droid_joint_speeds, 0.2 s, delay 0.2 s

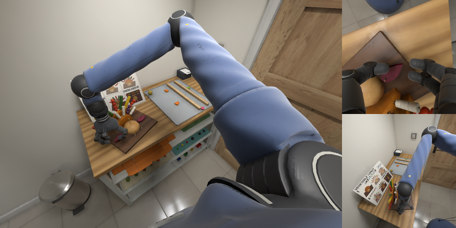R joints 104 18 -112 112 -69 5 109, 655 19 55, 1 0 -100, 30 96 0, 41, tips 0 -32 158, 15 31 160, -15 31 160. Torso joints 706. Base. Camera 128 -45 666, 62 -37 -69, -51 -86 0

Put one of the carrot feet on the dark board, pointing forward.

[0.11, 0.40, -0.03, 0.29, -0.04, 0.03, 0.11, 0.76, 0.000, 0.005, 0.000, 0.000, 0.000, 0.000, 0.000, 0.000, 0.000, -0.001, 0.000, 0.000, 0.00]
